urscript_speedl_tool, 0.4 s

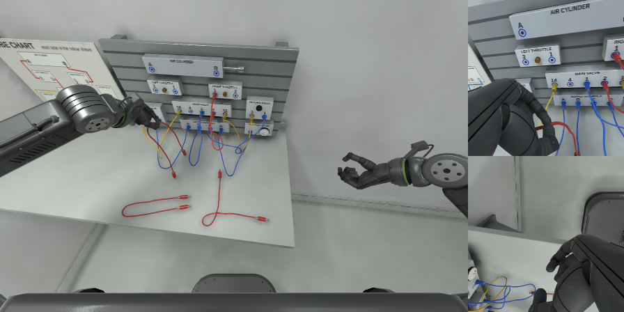R 303 413 300, -74 15 66, 2 98 -20, 15, tips 14 20 91, 14 58 92, 5 37 62, -9 34 55, -18 33 50. L -226 358 407, 46 87 18, 36 1 -93, 0, tips 15 -31 91, 16 -43 92, 5 -37 52, -9 -36 47, -18 -35 43. Base. Head 0 52. Camera 613, 0 78 62, 100 0 0

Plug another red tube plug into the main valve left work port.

speedl(in_tool([0.000, 0.000, 0.000, 0.00, 0.00, 0.00]), a=5) # right
rq_move(209) # right
set_thumb([0.000, 0.000, 0.000]) # right
set_index([0.000, 0.000, 0.000]) # right
set_middle([0.000, 0.000, 0.000]) # right
set_ring([0.000, 0.000, 0.000]) # right
set_little([0.000, 0.000, 0.000]) # right
speedl(in_tool([0.003, 0.081, -0.024, -0.14, 0.00, 0.25]), a=5) # left
rq_move(254) # left
set_thumb([0.000, 0.000, 0.000]) # left
set_index([0.000, 0.000, 0.000]) # left
set_middle([0.000, 0.000, 0.000]) # left
set_ring([0.000, 0.000, 0.000]) # left
set_little([0.000, 0.000, 0.000]) # left
set_base([0.000, 0.000, 0.000])
set_head([0.00, 0.00])
